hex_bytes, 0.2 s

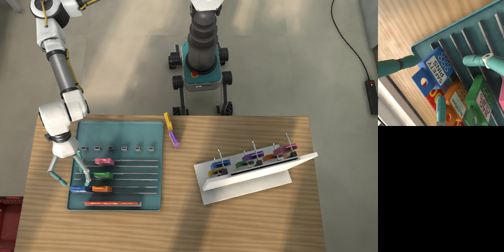R -413 1058 124, 0 83 -56, 86 28 42, 74, tips 0 -44 199, 37 22 199, -38 22 200. Base. Camera 1139, 0 95 30, 100 0 0

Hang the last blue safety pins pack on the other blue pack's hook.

7F380289180C809819941800800800800800800800800800800800800
